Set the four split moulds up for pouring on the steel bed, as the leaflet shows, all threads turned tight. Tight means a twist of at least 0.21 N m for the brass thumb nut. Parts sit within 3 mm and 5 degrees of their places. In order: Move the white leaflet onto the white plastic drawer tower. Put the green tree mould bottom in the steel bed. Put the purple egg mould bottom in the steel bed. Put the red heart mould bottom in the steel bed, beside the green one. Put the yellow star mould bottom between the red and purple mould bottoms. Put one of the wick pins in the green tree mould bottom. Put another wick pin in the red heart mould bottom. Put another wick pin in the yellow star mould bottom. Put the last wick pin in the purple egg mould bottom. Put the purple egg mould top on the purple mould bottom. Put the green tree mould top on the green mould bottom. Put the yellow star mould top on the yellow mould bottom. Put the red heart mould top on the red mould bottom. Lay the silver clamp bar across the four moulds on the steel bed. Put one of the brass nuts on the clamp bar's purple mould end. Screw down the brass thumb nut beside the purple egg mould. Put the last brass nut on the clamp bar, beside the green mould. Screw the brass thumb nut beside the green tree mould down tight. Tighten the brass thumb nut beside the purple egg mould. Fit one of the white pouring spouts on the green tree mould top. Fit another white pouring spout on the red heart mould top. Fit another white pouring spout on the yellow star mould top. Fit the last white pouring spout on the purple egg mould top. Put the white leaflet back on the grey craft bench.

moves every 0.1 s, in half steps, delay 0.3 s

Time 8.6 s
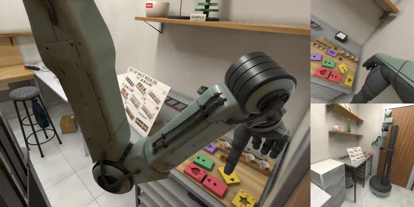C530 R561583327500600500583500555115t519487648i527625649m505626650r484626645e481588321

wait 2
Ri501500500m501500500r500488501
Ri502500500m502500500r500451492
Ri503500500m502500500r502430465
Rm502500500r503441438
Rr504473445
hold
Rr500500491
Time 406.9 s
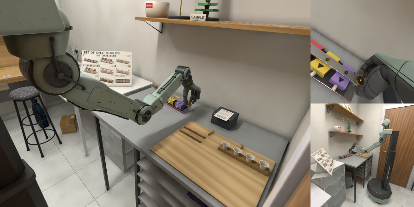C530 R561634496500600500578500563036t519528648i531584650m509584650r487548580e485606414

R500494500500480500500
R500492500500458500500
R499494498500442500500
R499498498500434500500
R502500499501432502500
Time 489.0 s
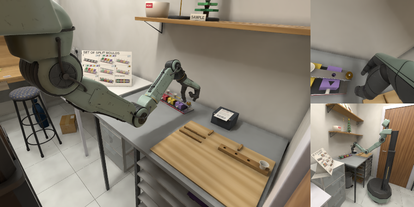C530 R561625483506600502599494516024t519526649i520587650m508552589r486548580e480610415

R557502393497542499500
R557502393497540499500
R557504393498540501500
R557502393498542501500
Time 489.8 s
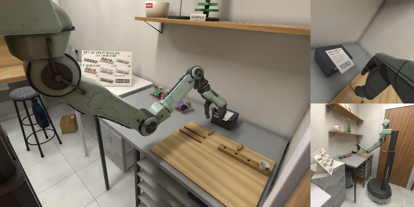C530 R585626435505600498589495455024t519526649i520587650m508552589r486548580e492611401

R558502394499542498500
R557502393497540499500
R555500394497540499500
R556502395499540498500
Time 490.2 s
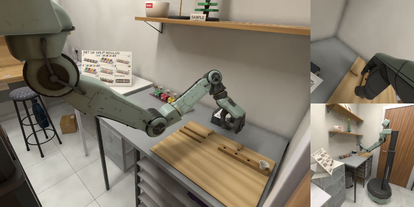C530 R598626412503600497571496430024t519526649i520587650m508552589r486548580e501607395

R554502399500540500500
R547504412500534500500
R540506427499528498500
R526510449499520498500
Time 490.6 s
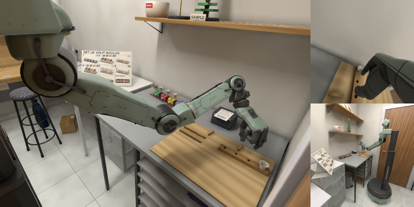C530 R610627388502600496546495411024t519526649i520587650m508552589r486548580e513598388

R516512468499512498500
R507514484
R503510496
hold
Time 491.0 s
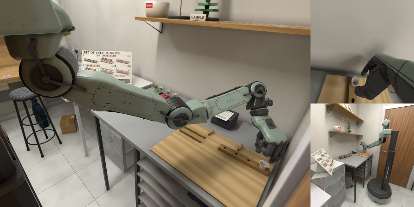C530 R618629374501600495528495404024t519526649i520587650m508552589r486548580e522586382

R499502503500500500500
hold
hold
hold
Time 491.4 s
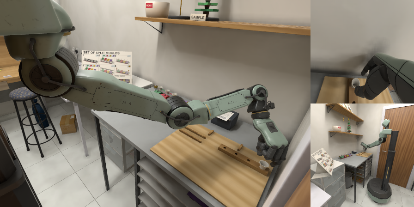C530 R618631373501600495527495404024t519526649i520587650m508552589r486548580e523585381

R500520500
R501540502
R503546501
R501538502
R500526500
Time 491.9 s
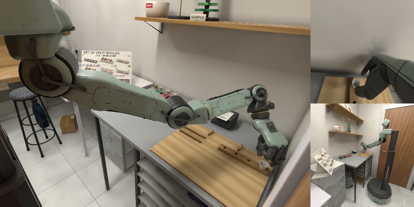C530 R618632373501600495527495404024t519526649i520587650m508552589r486548580e523585381

R500516500
R500508500
hold
Rt501499500
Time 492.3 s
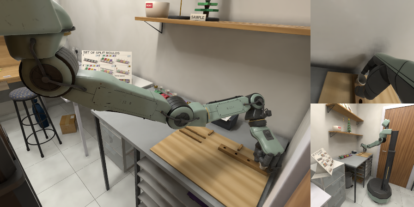C530 R619641373501600495527495404024t519526649i520587650m508552589r486548580e523585381

hold
R497504499t502499500
R498486501
R500466500t502499500
R500454500t501500500
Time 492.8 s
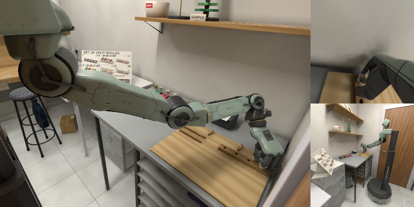C530 R619641373501600496527495404024t518526649i520587650m508552589r486548580e523585381

R499458498t499500500
R500472500
R500484500
hold
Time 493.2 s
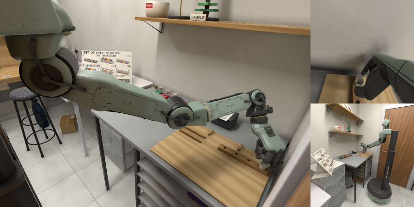C530 R619635373501600495527495404025t521525649i520587650m508552589r486548580e523585381

hold
hold
R500498500
hold
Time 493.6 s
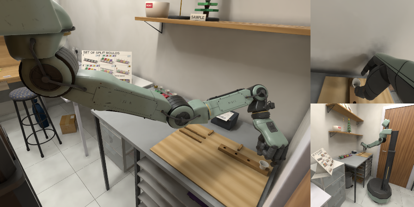C530 R619631373501600495527495404025t519525649i520587650m508552589r486548580e523584381

hold
hold
R499520498502500499500
R499538498503500501500
R500542500
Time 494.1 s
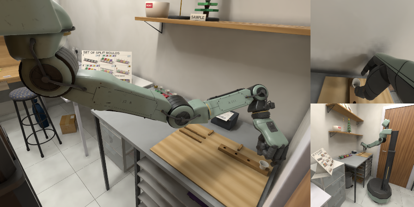C530 R619631373501600495527495404025t519525649i520587650m508552589r486548580e523584381

R503534501
R500526500
R500514500
R500506500
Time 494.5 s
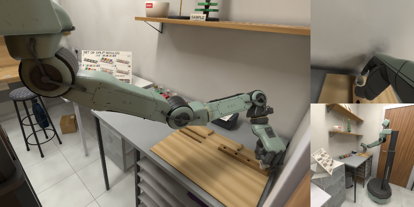C530 R619638373501600496527496404025t519525649i520587650m508552589r486548580e523585380

hold
hold
Rt500504500i500494500
Rt500505500i501493500
Rt500505500i501493500
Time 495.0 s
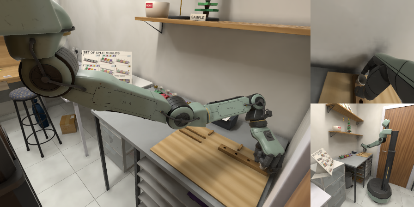C530 R619641373501600496527496404025t519525649i520587650m508552589r486548580e523585380

Rt500504500i501493500
Rt500504500i500493500
Rt500504500i500493500
Rt500505500i501493500
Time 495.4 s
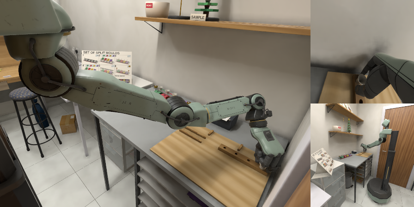C530 R619641373501600496527496404017t519530649i521580651m508552589r486548580e523585380

Rt500505500i500497500
Rt500504499i501495498r500500499
Rt500507498i501492497m501500497r500500497
R500498500t501507498i502491497m501500496r500500496
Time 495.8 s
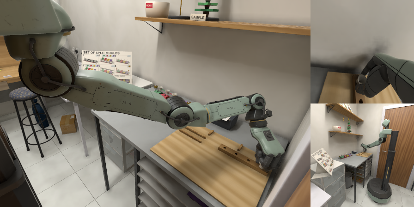C530 R619641373501600496527496404010t519533649i521573651m507552589r486548580e523585380

R498492501t501508498i501491498
R498484501m500500496r500500497
R499476503m500500496r500500497
R501472502t500506499m500500496r500500497
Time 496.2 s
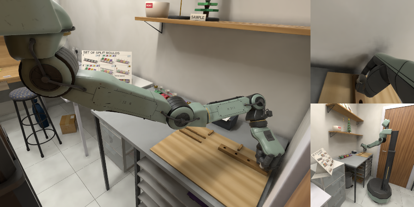C530 R619640373501600496527496404007t520535648i522572650m508552586r487548576e523585380

R500470500m500500496r500501497
R497472506500498500500m500500496r500501497
R488472520500494500500
R477478545500490500500t501508498i501493498m500501497r500501497
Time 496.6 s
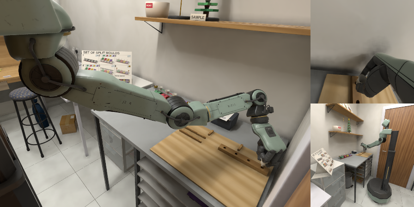C530 R619635373501600496527496404008t520535649i521571650m508552581r487548573e523585381

R464484571500482500500
R453492593500476500500
R445496606500474500500m500501499r500502498
R440498611499472503500
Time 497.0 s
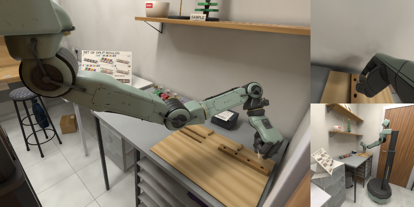C530 R615630380502600497533496406008t519535649i521571650m509553577r486550569e521588383

R434498608499472503500
R428496604501472502500
R420496599500470500500
R412498593500470500500
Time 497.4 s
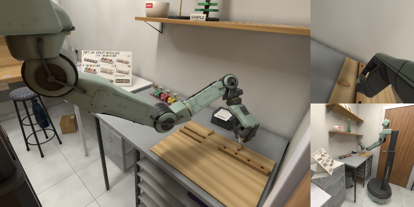C530 R603629403502600497552496415009t520535648i521571650m509554576r486552567e510598392

R406498587501472502500
R404498583501472502500
R403498581501472502500
R409498587499472503500
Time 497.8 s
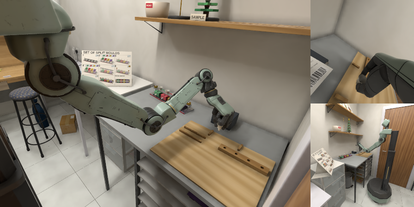C530 R585628424504600497569495428009t520535648i521571650m509554576r486552567e497608399

R419496598499472503500
R434496608501470502500
R448496616501472502500
R464498621501472502500
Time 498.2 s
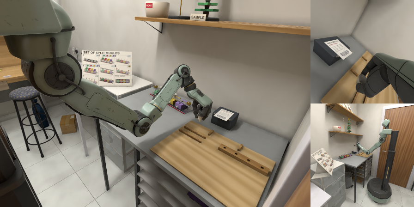C530 R564627443504600498583496445009t520535648i521571650m509554576r486552567e484615404

R476498626501474502500
R486496627503476501500
R493496627502476499500
R497498618502476499500
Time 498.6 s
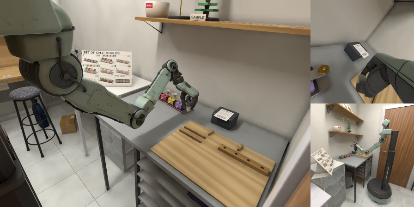C530 R554627469503600498593496464009t520535648i521571650m509554576r486552567e478612414

R498500604503480501500
R499504581504484500500
R499506556503488498500
R500508532
